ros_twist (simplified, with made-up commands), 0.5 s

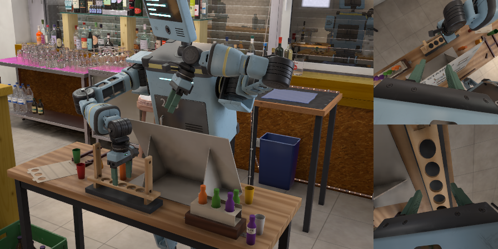R 468 -38 87, -1 1 -100, 100 0 -1, 72. L 367 117 374, 30 -30 -90, -70 -71 0, 50. Base. Camera 1634 921 791, -83 -47 -31, -50 86 1

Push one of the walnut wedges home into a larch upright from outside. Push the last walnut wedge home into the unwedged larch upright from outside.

right_twist: {linear: {x: -0.032, y: -0.095, z: 0.150}, angular: {x: 0.09, y: 0.30, z: 1.04}}
right_gripper: {position: 0.034}
left_twist: {linear: {x: 0.000, y: 0.000, z: 0.000}, angular: {x: 0.00, y: 0.00, z: 0.00}}
left_gripper: {position: 0.050}
cmd_vel: {linear: {x: 0.000, y: 0.000}, angular: {z: 0.000}}
